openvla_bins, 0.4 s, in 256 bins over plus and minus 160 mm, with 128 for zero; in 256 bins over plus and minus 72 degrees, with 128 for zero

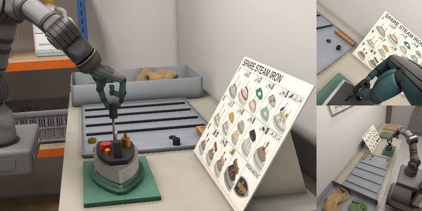R -111 -5 1225, 0 91 41, 99 -7 14, 8, tips 13 25 104, 13 52 105, 6 38 52. Base. Camera 467, -4 -97 -24

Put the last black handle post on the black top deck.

128 136 130 128 128 128 0 128 128 128 128 128 128 128 128 128 128 128 128
